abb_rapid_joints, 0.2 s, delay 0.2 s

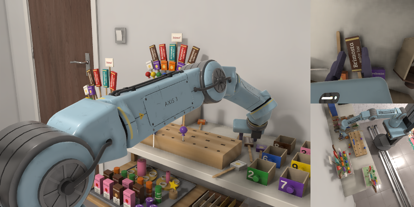R joints 0 76 -15 41 -121 -45 -43, 870 -21 21, 53 22 -82, 40 -92 1, 39. Torso joints 505. Base. Camera -94 -319 391, 76 61 -25, 63 -78 1
MoveAbsJ [0.4,75.5,-15.2,41.0,-121.1,-45.0,-43.4], vmax, fine, tool0;
g_MoveTo 38.9;
Set_torso [505.3];
Set_base [0.0,0.0,0.0];

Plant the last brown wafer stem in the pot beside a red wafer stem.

MoveAbsJ [0.4,77.0,-15.5,38.8,-121.2,-45.4,-42.3], vmax, fine, tool0;
Set_base [0.0,0.1,0.0];
